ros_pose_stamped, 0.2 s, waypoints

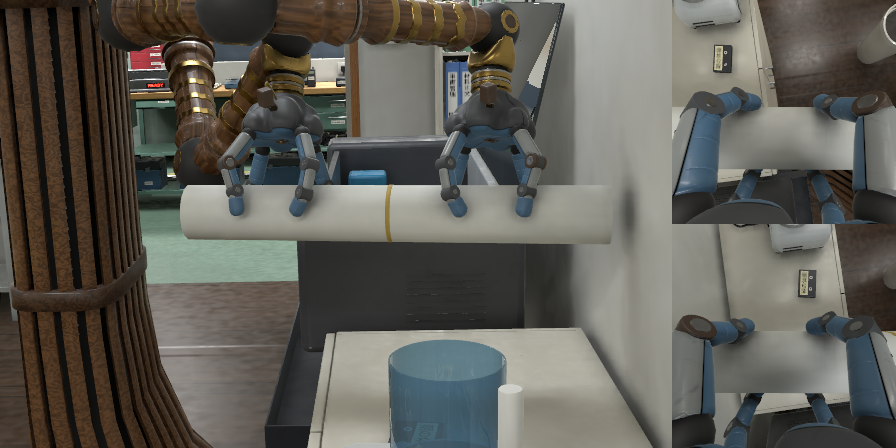R 656 -532 1075, -6 -42 -90, -61 73 -30, 106, tips 0 -68 178, 61 -7 178, -9 58 177, -57 10 177. L 347 -489 1075, -5 -42 -91, -79 -54 29, 106, tips 0 68 178, 61 6 177, -9 -58 177, -58 -9 177. Camera 510 -1923 1383, -5 97 -22, 100 5 -3
right_pose: {position: {x: 0.6560, y: -0.5325, z: 1.0754}, orientation: {x: 0.311, y: -0.925, z: 0.195, w: 0.099}}
right_gripper: {position: 0.1063}
right_thumb: {thumb_x: 0.0000, thumb_y: -0.0679, thumb_z: 0.1781}
right_index: {index_x: 0.0605, index_y: -0.0068, index_z: 0.1776}
right_middle: {middle_x: -0.0091, middle_y: 0.0580, middle_z: 0.1774}
right_ring: {ring_x: -0.0569, ring_y: 0.0099, ring_z: 0.1773}
left_pose: {position: {x: 0.3472, y: -0.4892, z: 1.0748}, orientation: {x: 0.874, y: -0.435, z: 0.070, w: 0.203}}
left_gripper: {position: 0.1062}
left_thumb: {thumb_x: 0.0000, thumb_y: 0.0679, thumb_z: 0.1781}
left_index: {index_x: 0.0614, index_y: 0.0063, index_z: 0.1775}
left_middle: {middle_x: -0.0089, middle_y: -0.0579, middle_z: 0.1774}
left_ring: {ring_x: -0.0579, ring_y: -0.0088, ring_z: 0.1774}

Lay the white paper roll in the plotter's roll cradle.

right_pose: {position: {x: 0.6542, y: -0.5237, z: 1.0841}, orientation: {x: 0.295, y: -0.930, z: 0.192, w: 0.102}}
right_gripper: {position: 0.0910}
right_thumb: {thumb_x: -0.0010, thumb_y: -0.0359, thumb_z: 0.1700}
right_index: {index_x: 0.0185, index_y: 0.0232, index_z: 0.1596}
right_middle: {middle_x: 0.0229, middle_y: 0.0169, middle_z: 0.1585}
right_ring: {ring_x: -0.0179, ring_y: -0.0241, ring_z: 0.1603}
left_pose: {position: {x: 0.3490, y: -0.4711, z: 1.0839}, orientation: {x: 0.866, y: -0.450, z: 0.067, w: 0.208}}
left_gripper: {position: 0.0912}
left_thumb: {thumb_x: -0.0010, thumb_y: 0.0352, thumb_z: 0.1693}
left_index: {index_x: 0.0194, index_y: -0.0236, index_z: 0.1604}
left_middle: {middle_x: 0.0231, middle_y: -0.0168, middle_z: 0.1584}
left_ring: {ring_x: -0.0189, ring_y: 0.0233, ring_z: 0.1604}
